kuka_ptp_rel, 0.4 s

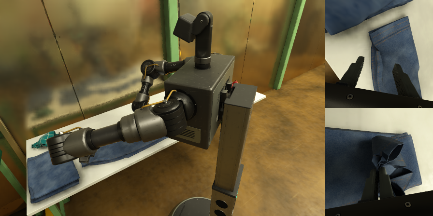R joints 85 -5 -138 92 -78 -12 35, 474 -211 135, 18 -55 -82, -43 -79 44, 5. L joints 78 37 -118 83 -19 -14 -24, 651 251 139, 50 -27 -82, 31 -83 47, 56. Torso joints 911. Base. Camera -183 711 964, 44 -72 -54, -87 -48 -7

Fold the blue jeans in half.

R: PTP_REL {A1 -8.38, A2 -8.39, A3 -3.97, A4 -22.38, A5 0.68, A6 5.43, A7 -11.31}
R: GRIP(2.3)
